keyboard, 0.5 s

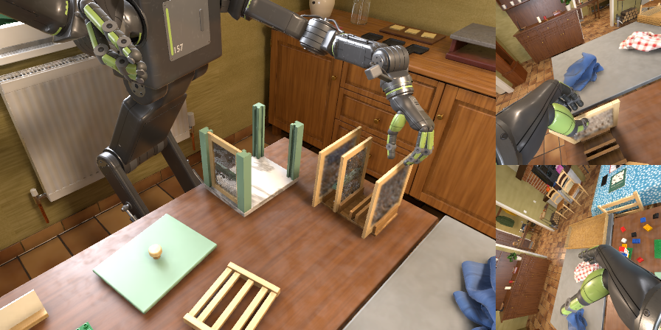R -94 125 430, 88 22 -42, -48 44 -76, 96, tips 15 -12 123, 21 106 124, 4 106 125, -13 107 122, -28 104 102. L 347 509 700, -20 94 -28, -68 7 73, 24, tips 16 -27 125, 21 -66 125, 4 -66 125, -13 -67 122, -27 -69 109. Base. Camera 720, 0 60 80, 100 1 0

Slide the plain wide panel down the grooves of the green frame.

L> a2 f31 s1 x1
